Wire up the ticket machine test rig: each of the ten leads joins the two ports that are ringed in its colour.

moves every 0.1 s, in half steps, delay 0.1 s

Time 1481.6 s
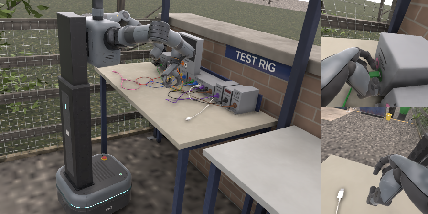C525 R531647633533588466412515454018t517523608i526571609m506544575r487540567e506566594 L517674831559572538560492420010t518472607i526435609m506456575r487460569e441581785

hold
L500500500r500499499
L490502497
L481502492r500500499
L475502487
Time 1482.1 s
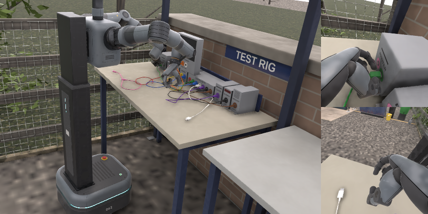C525 R531647633533588466412515454018t517523608i526571609m506544575r487540567e506566594 L515674830559571538560492420009t518471607i526436609m506456575r487459568e440579786

L475502485r500500499
L481502490
L489500495
L494500497
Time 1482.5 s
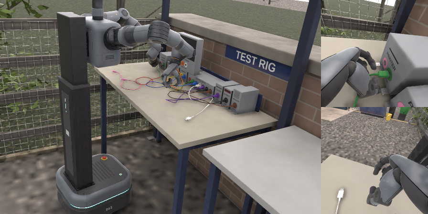C525 R531647633533588466412515454018t517523608i526571609m506544575r487540567e506566594 L511674828559571538560492420009t518471607i526436609m506456575r487459567e439578786

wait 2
Lt500498500i500502500
Lt500496500i500505500
hold
Li500505500
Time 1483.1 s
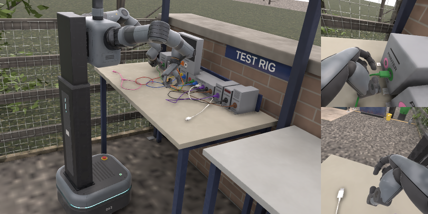C525 R531647633533588466412515454018t517523608i526571609m506544575r487540567e506566594 L511674828559571538560492420005t518469608i525439609m506456575r487459567e438577787

Li500505500
Lt500498500i500505500
Lt500497500i500505500
Lt500496500i500505500
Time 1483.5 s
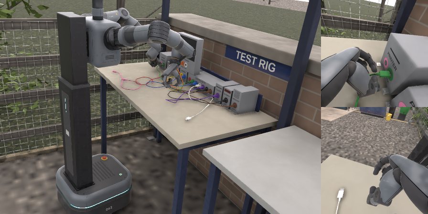C525 R531647633533588466412515454018t517523608i526571609m506544575r487540567e506566594 L511675828559571538560492420000t518467608i525445609m506456575r487459567e438577787

Lt500496500i500504500
Lt500496500
Lt500496500
Lt500496500
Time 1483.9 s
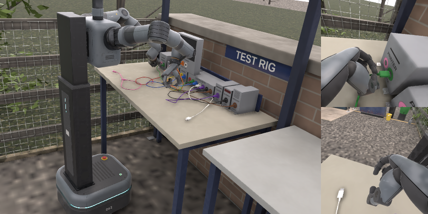C525 R531647633533588466412515454018t517523608i526571609m506544575r487540567e506566594 L511675828559571538560492420000t518462608i524449609m506456575r487459567e438577787

Lt500499499i500502499
Lt500498498i500503498m500500498r500500498
Lm500500497r500500497
L502500500t500498499m500500497r500500497
L506500501m500500497r500500497
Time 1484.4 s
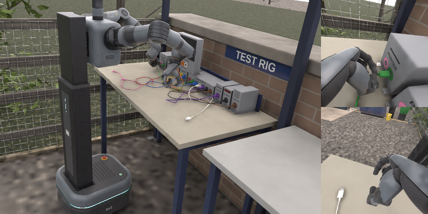C525 R531647633533588466412515454018t517523608i526571609m506544575r487540567e506566594 L511674828559571538560492420000t517461607i524450608m506456572r487459564e438577787

L508500501m500500497
L510498503r500500498
L510500503
L508502503
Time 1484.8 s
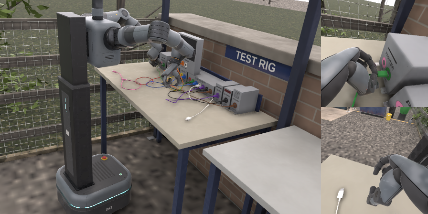C525 R531647633533588466412515454018t517523608i526571609m506544575r487540567e506566594 L512674828559571538560492420000t517461607i524450608m506456569r487459562e439578786

L508500503
L510500503
L511502505t502493497i500507497
L513502505t503488494i499511493m500500499r500499499
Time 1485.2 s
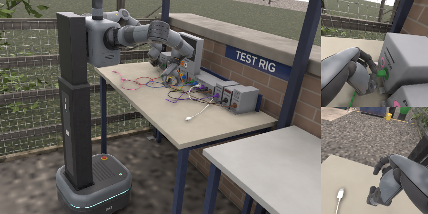C525 R530647633533588466412515454018t517523608i526571609m506544575r487540567e506566594 L514674828559571538560492420000t516460606i524451608m506456569r487459561e440579786

L513502505t504486493i499513491m500500497r500499498
L515502508i499511492r500500497
Lm500500497r500499497
Lt506489496i499511493
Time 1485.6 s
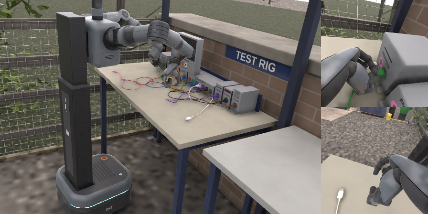C525 R530647632533588466412515454018t517523608i526571609m506544575r487540567e506566594 L515674828559571538560492420000t513455603i524455606m506456566r487458558e440580785

Lm500499498r500499498
hold
Lt506492497m500499499
L505502509
Lm500500499
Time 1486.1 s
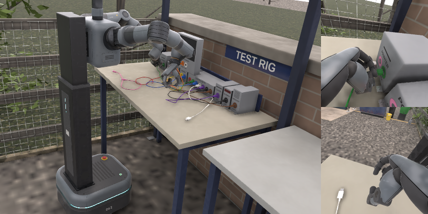C525 R530647632533588466412515454018t517523608i526571609m506544575r487540567e506566594 L516674828559571537560492420000t513452602i524458604m506455564r486458557e440580785

hold
L505500507
L505498507
L503502508
L503504510t506494499i499505496m500499499r500499499
